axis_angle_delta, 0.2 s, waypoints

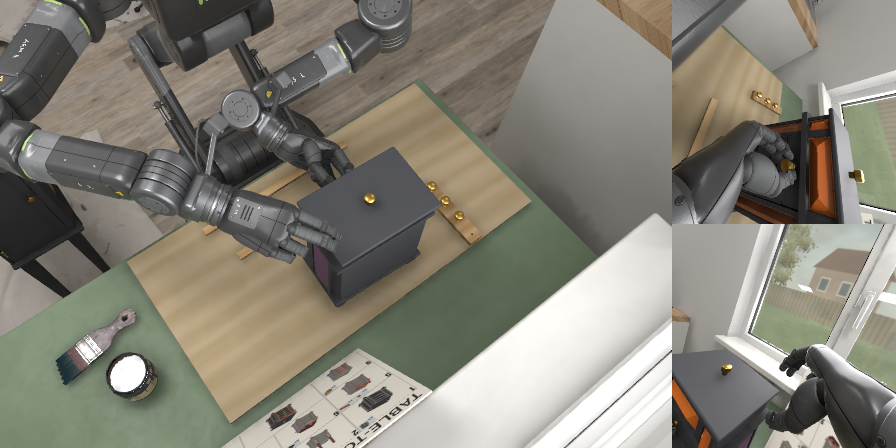R 619 -189 1088, 35 50 -79, 79 29 53, 60, tips 15 9 125, 24 84 125, 7 84 126, -10 40 66, -22 39 59. L 531 -69 971, 99 -15 -2, -11 -83 54, 11, tips 16 -33 125, 24 -60 125, 6 -60 125, -10 -42 56, -22 -42 51. Base. Camera 926 -383 1887, -34 26 -90, 59 80 1

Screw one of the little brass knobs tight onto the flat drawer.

right position: 0.0 0.0 0.0; rotation: -0.58 0.73 -0.36 0.1; gripper: 6.0; thumb: 0.0 0.0 0.0; index: 0.0 0.0 0.0; middle: 0.0 0.0 0.0; ring: 0.0 0.0 0.0; little: 0.0 0.0 0.0
left position: 0.0 -0.1 -0.1; rotation: -1.00 0.05 -0.02 15.4; gripper: 1.3; thumb: 0.0 0.0 0.0; index: 0.0 -0.1 0.0; middle: 0.0 -0.1 0.0; ring: 0.0 0.1 0.1; little: 0.1 0.1 0.0
base: 0.0 0.0 0.0
